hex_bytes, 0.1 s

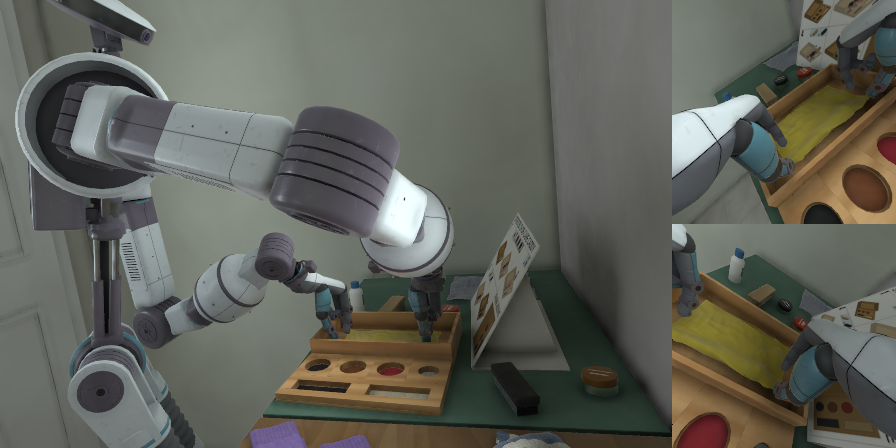R 155 418 981, -3 100 1, 36 0 93, 12, tips 21 35 154, 23 81 155, 9 54 92. L -46 417 1056, 14 98 -11, -61 0 -79, 12, tips 21 -35 153, 23 -81 155, 9 -54 93. Base. Camera 475, -2 15 99, 99 13 0

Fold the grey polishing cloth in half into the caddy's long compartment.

8037B175F800800800E5D800800800800800800800800800834844762800800800E5F800800800800800800800800800800800800
